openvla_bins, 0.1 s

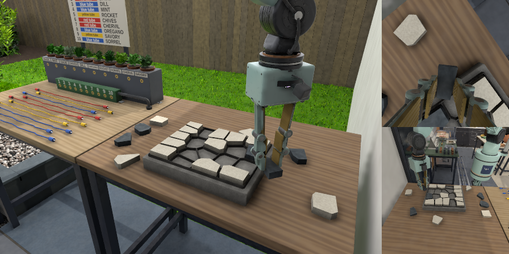R 199 79 672, 3 90 44, -97 14 -21, 33. Camera 472, -2 -90 -44

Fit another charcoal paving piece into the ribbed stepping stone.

117 124 130 129 154 141 33
